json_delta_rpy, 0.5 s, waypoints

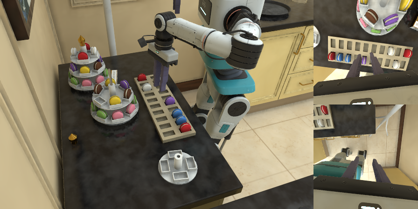R 240 -179 249, 0 0 -100, 0 -100 0, 50. L 379 297 115, 8 5 -100, 47 -88 0, 31. Base. Camera 472 1120 707, -7 -76 -64, -99 10 -1

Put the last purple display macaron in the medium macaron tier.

{"right": {"position": {"x": 0.2, "y": 0.1, "z": -0.2}}, "left": {"position": {"x": -45.2, "y": -7.6, "z": -43.2}, "rotation": {"roll": -2.5, "pitch": 4.5, "yaw": -15.7}}}
